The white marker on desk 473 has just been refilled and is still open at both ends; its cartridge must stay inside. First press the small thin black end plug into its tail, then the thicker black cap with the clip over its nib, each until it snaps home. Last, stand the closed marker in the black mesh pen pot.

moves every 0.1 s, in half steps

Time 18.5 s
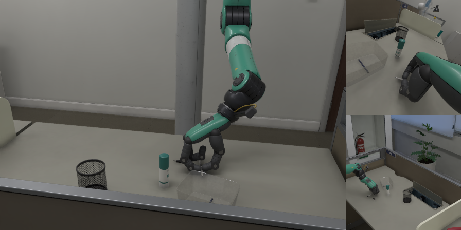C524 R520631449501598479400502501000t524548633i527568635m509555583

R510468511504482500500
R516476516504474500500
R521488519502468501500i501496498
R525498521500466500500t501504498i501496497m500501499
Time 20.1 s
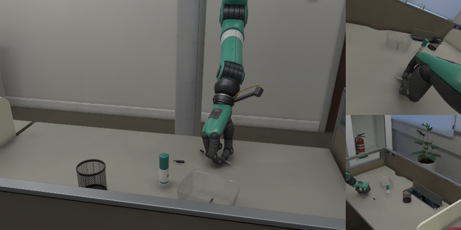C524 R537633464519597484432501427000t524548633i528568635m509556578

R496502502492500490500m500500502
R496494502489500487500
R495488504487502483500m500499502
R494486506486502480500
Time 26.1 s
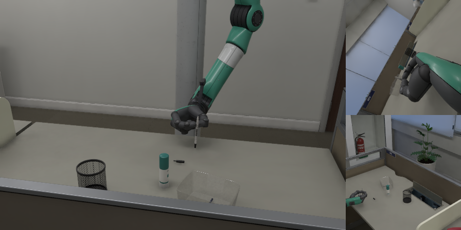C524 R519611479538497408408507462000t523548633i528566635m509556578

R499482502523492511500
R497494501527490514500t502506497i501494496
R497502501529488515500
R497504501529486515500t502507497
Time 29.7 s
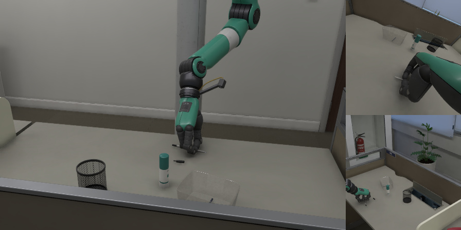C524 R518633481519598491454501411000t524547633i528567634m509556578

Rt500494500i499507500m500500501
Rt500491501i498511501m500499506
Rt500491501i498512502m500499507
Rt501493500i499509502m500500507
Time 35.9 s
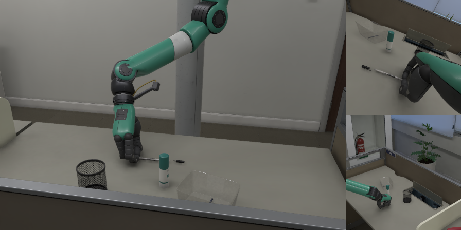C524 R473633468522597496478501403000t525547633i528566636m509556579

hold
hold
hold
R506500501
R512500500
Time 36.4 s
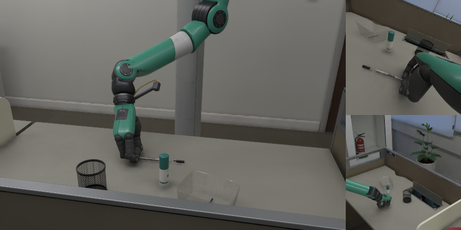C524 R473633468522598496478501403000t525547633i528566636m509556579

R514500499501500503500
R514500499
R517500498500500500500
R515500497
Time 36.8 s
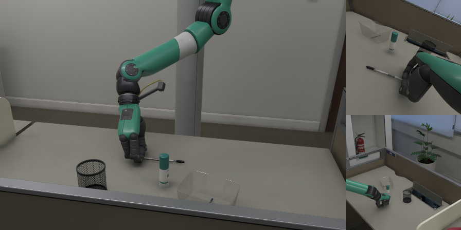C524 R477633468521598497478501403000t525547633i528566636m509556579

R515500497
R515500497
R515500497
R515500497499500497500
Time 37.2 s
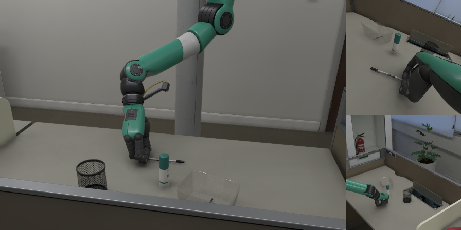C524 R480633467521598497478501403000t525547633i528566636m509556579

R517500498
R518500497499500497500
R520500498
R518500497
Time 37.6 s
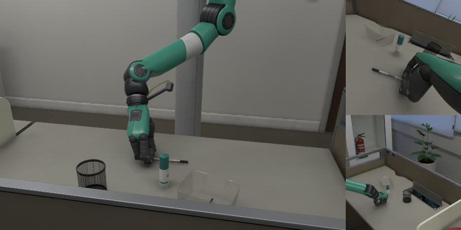C524 R484633466523597496478502403000t525547633i528566636m509556579

hold
R503500499
hold
hold
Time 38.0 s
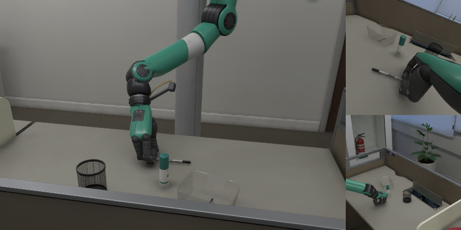C524 R485633466523597496478501403000t525547633i528566636m509556579

R502496501501500503500t502510496i501490494
R503492499501500510500
R504488500503500518500t502510495
R505484499503500523500
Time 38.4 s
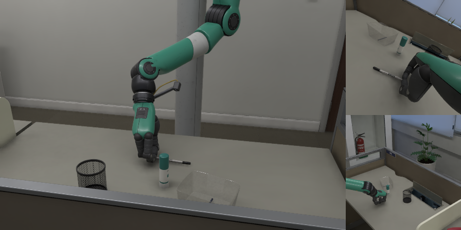C524 R486632466516599498478501403000t525548633i527567636m509556579

R508480498505500524500
R508478498505500524500
R510478499504500525500
R510478499504500525500
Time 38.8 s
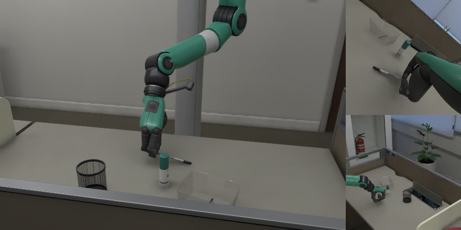C524 R487627466495600501477500403000t525548633i527567636m509556579

R511478497504500525500
R513478498504500525500
R514480499505500524500
R515480497505500524500
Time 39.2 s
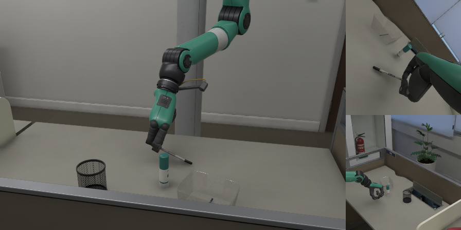C524 R489622466477597505477499403000t525548633i528567636m509556579

R516480496504500525500
R518480497504500525500
R518482497505498524500
R518482497505498524500
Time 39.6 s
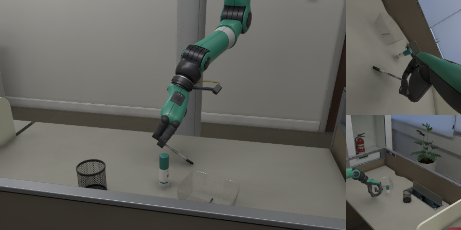C524 R492617465459591508478498402000t525548633i528567636m509556579

R520482498504500525500
R520482498504500525500
R520484498504500525500
R521486496505500524500
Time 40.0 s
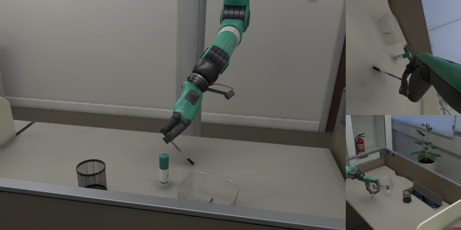C524 R495613465444582510478497402000t525548633i528567636m509556579

R523488497505500524500
R523488497504500525500
R524488495504500525500
R525488494505500524500
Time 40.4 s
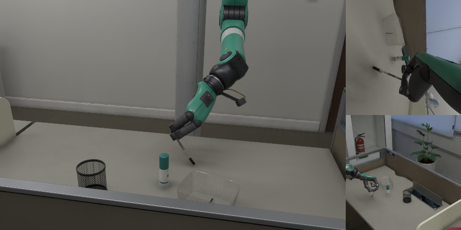C524 R500610464429569513479496402000t525548633i528567636m509556579

R525490496506500525500
R525490496504500525500
R526492495504500525500
R526492495505500524500
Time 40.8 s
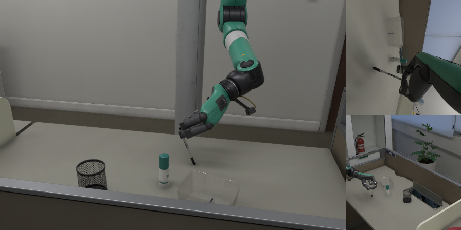C524 R505607463417553515480495402000t525548633i528567636m509556579

R526494495505500524500
R525496496505500524500
R526496495505500524500
R528498496505500524500
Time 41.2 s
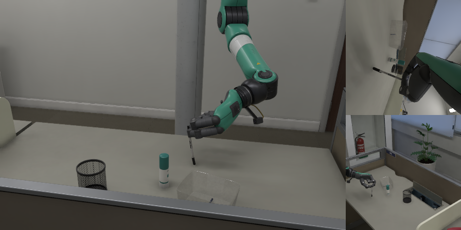C524 R511605462408537516481495402000t525548633i528567636m509556579

R528500496505500526500
R526500495505500524500
R521500496503500518500
R515500497502502513500
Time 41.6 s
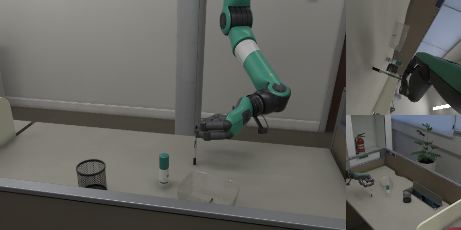C524 R516604461404521517482495402000t525548633i528567636m509556579

hold
R503500499502500501500
hold
R500500500500500500500
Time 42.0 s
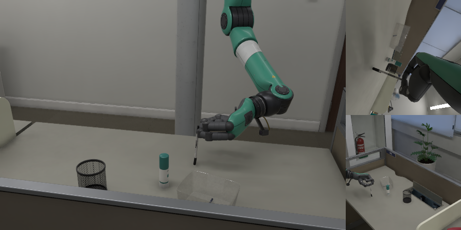C524 R517604461403519517482495402000t525548633i528567636m509556579

Rt502511494i503488492
Rt502513494i503486491
Rt502513493
hold
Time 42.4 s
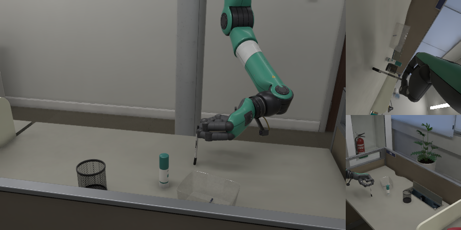C524 R517604461403519517481495402000t525548633i528567636m509556579

hold
R500504500
R500506500
R500508500
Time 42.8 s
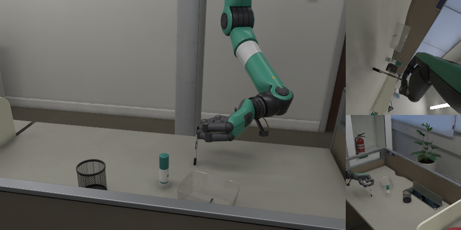C524 R516605461403519517481495402000t525548633i528567636m509556579

R500508500
R499508502
hold
hold
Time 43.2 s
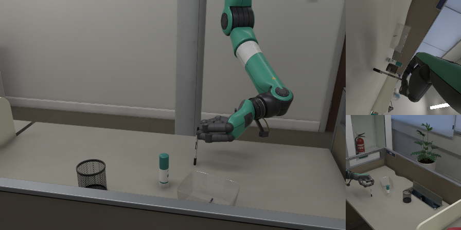C524 R517605461403519517481494402000t524548633i528567636m509556579

hold
R497496501t503512494i503487491
R494484499t503510495i503488492
R488462493501500498500i502489493
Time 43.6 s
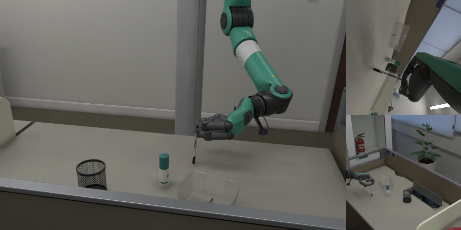C524 R516604460403520517482495402000t525548633i527566636m509556579

R483444490t502509496i502490493
R477424489501500498500
R469412482502500497500t501508496i502490494
R452416474502500497500i502491494
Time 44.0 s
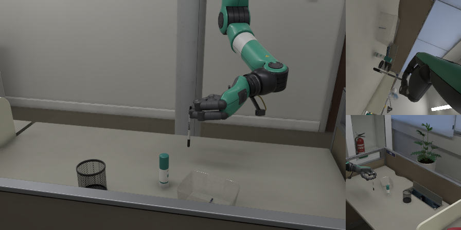C524 R509586457404523517481497402000t525548633i528566636m509556579

R437430465500500496500
R423454457501500494500
R414474449
R409490449502500497500t501507497
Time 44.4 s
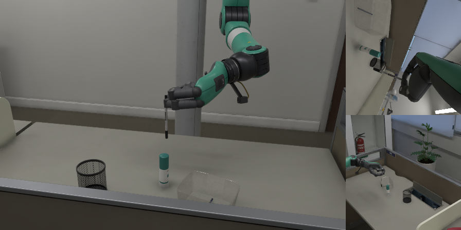C524 R492577447405526518481499402000t525548633i528567636m509556579

R408498448501498494500
R408502448501498494500
R408502448501498494500
R408502448501498494500
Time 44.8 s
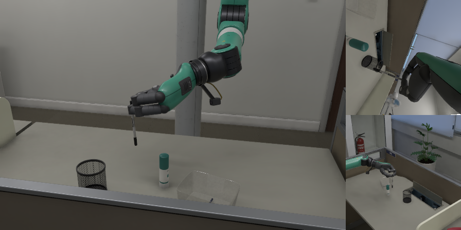C524 R471577436406530519481501402000t525547633i528566636m509556579

R408502448501498494500
R410502447501500494500
R416502450501500494500
R428500457500498496500
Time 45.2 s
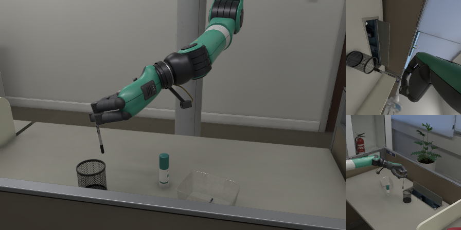C524 R452577426408533520480503402000t525547633i528566636m509556579

R442502468500498496500
R460502477500498496500
R474502485
R489502491
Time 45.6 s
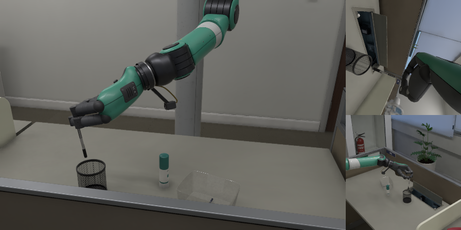C524 R444578421408535519481504402000t525547633i528566636m509556579

hold
R500500500
hold
hold
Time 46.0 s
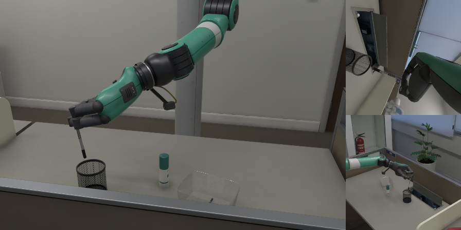C524 R444578421408535519481503402000t525547633i528566636m509556579

R500510500501500498500
R498522499502500497500
R497536498505500496500
R497550498506498494500
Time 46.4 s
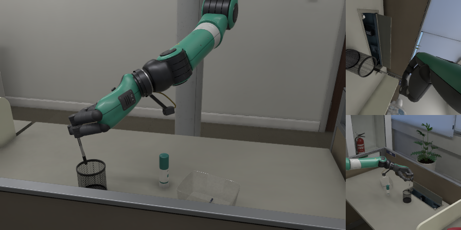C524 R443584421409536520481506402000t525547633i528566636m509556579

R497560498504498493500
R497564498505500491500
R498562496505500491500
R495558497504500493500
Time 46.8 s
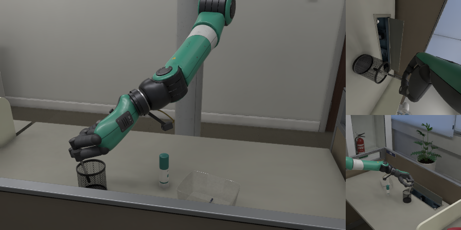C524 R442596421411540521482510402000t525547633i528566636m509556579

R497546498
R498532499500498496500
R500522500
R498516499
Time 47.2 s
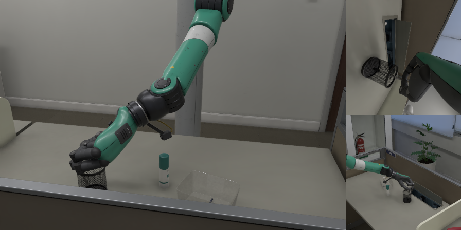C524 R442605420412542521483512402000t525547633i528566636m509556579

R499508497501500498500
hold
hold
hold
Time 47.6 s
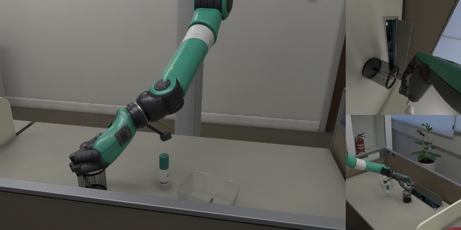C524 R442605420412543521483513402000t525548633i528566636m509556579

Rt501505498i502493496
Rt500502499i500498498
Rt500499500i500501500
Rt500498500i499502500
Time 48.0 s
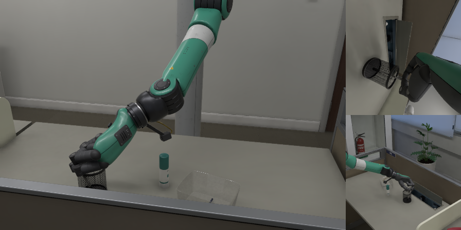C524 R442605420412543521483512402000t525547633i528567636m509556579

Rt500497500i500502500
Rt500496500i499506500m500499503
Rt500491500i499510500m500499507
Rt499487501i498514499m500500507
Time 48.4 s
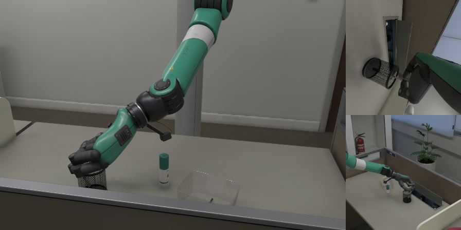C524 R442605420412543521483512402005t525540633i527576636m509554584

Rt500491501m500500508
Rt500496500m499500507
Ri500501500
Rm500500503
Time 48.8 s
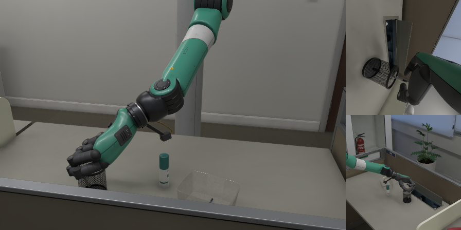C524 R442605420412543521483512402016t524533634i526583635m509554592

hold
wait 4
R507496500
R516492496
R529482494
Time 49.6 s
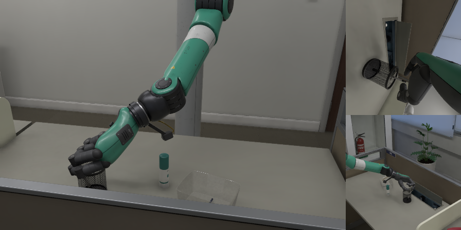C524 R443605420412543521483512402016t524533634i526583635m509554593

R537472492
R539456493
R535442493
R529442494
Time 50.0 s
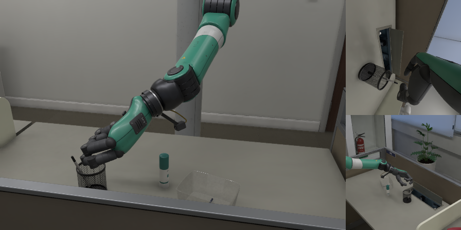C524 R452595418412543521483512402015t524533634i526583635m509554593

R521450496
R514462496
R505476499
R503488499
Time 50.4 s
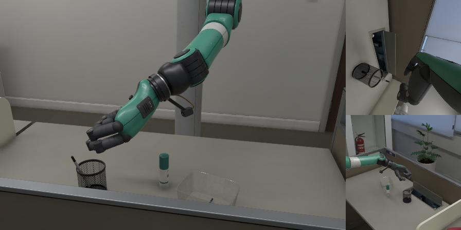C524 R455587417412543521483512402015t524533634i526583635m509554593

hold
R500500500
hold
hold
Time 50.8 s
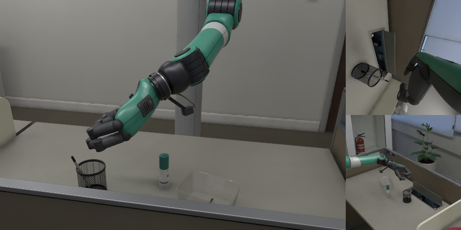C524 R455587417412543521483512402015t524533634i526583635m509554593

hold
hold
hold
hold
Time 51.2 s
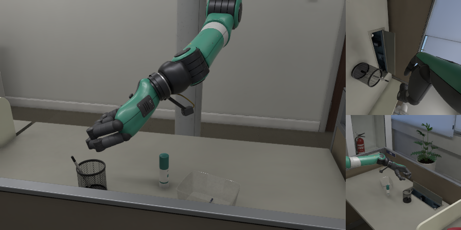C524 R455587417412543521483512402015t524533634i526583635m509554593

done
